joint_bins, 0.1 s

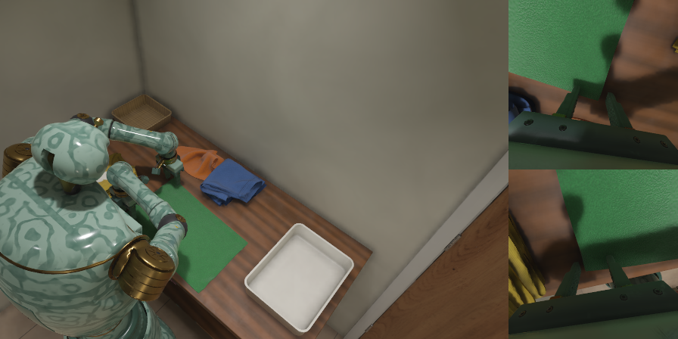R joints 52 -21 -84 72 89 -124 -49, 288 171 20, -7 -6 -100, 0 -100 6, 48. L joints 72 33 -87 85 95 -87 -102, 517 167 21, 4 -6 -100, 1 100 -6, 48. Torso joints 319. Base. Camera -142 -610 1249, 57 34 -75, 61 -79 10

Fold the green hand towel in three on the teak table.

128 128 128 128 127 129 127 111 128 128 128 127 128 129 127 111 128 128 128 128
